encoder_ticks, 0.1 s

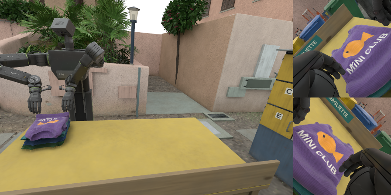R joints 91 52 -121 137 19 -64 92, 425 -141 907, 13 5 -99, 95 29 14, 49, tips 12 9 105, 18 70 106, 4 70 105, -10 70 102, -23 72 92. L joints 111 8 -138 133 34 -74 143, 405 11 907, 14 -1 -99, -99 5 -14, 49, tips 12 -9 105, 17 -70 106, 3 -70 105, -10 -70 102, -23 -72 92. Torso joints 732. Base. Camera 1374 327 1329, -92 22 -32, 21 98 7
3086,2635,674,3606,2265,1320,3096,49,12,9,105,18,70,106,4,70,105,-10,70,102,-23,72,92,3312,2135,481,3558,2433,1210,3670,49,12,-9,105,17,-70,106,3,-70,105,-10,-70,102,-23,-72,92,732,0,0,2048

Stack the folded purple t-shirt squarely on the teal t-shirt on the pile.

3104,2636,679,3609,2301,1321,3083,52,12,6,105,18,73,106,4,73,105,-10,73,102,-23,75,92,3328,2144,489,3562,2455,1226,3654,52,12,-6,105,17,-73,106,3,-73,105,-10,-73,102,-23,-75,92,732,0,0,2048
